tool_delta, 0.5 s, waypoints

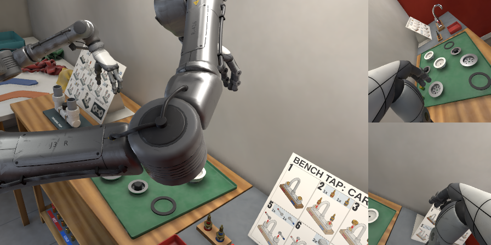R 80 353 770, 0 100 0, 89 0 47, 104, tips 9 -10 133, 25 112 135, 7 113 135, -11 113 131. L -291 596 1263, -1 100 0, -82 0 57, 96, tips 9 5 134, 26 -107 135, 7 -107 135, -11 -43 71. Base. Camera 843, 3 51 86, 100 -5 0

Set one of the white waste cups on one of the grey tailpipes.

R500500500 L524325575501500494499t500500500i500501500m500500500r500500500 B500500500
